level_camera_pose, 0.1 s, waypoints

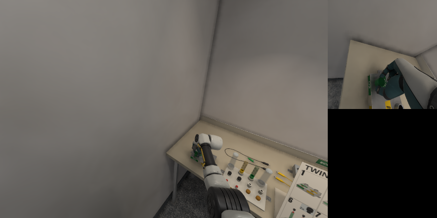R 219 664 567, 0 100 0, -29 0 96, 12, tips 15 27 125, 17 63 125, 7 45 70, -10 41 63, -22 40 56. Base. Camera 719, 0 49 87, 100 0 0
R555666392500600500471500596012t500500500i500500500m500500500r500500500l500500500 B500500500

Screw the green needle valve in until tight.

R555666392500600500470500595018t502496499i498505500m500500499l501500500
